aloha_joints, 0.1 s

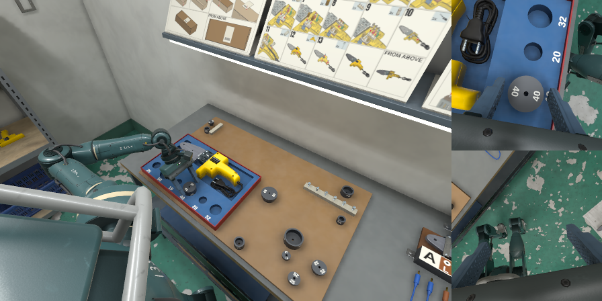R joints -15 135 40 96 -44 100 -148, 382 -292 1159, 0 0 -100, 0 -100 0, 110. L joints 93 131 -99 128 -70 73 -65, 212 427 866, 25 -39 -88, -84 -54 0, 62. Torso joints 310. Base. Camera 219 -112 1561, 18 68 -71, 96 -29 -4
[1.617, 2.287, -1.722, 2.239, -1.230, 1.268, -1.132, 0.57, -0.269, 2.365, 0.703, 1.668, -0.771, 1.738, -2.578, 1.00, 0.310, 0.000, 0.000, 0.000]

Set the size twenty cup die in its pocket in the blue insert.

[1.615, 2.289, -1.691, 2.242, -1.214, 1.288, -1.122, 0.57, -0.269, 2.365, 0.703, 1.668, -0.772, 1.738, -2.578, 1.00, 0.310, 0.000, 0.000, 0.000]
